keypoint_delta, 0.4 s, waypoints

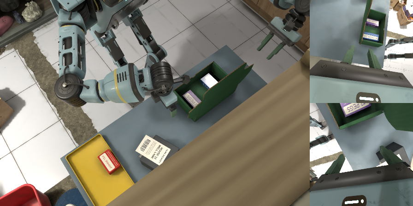R -15 990 444, 3 100 -1, 53 -2 -85, 106. L 369 911 611, -52 77 -37, -60 -2 80, 39. Base. Camera 1914, -5 91 41, 100 6 0

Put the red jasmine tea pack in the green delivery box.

R385505400481496494501503508 L500500500 B500500500
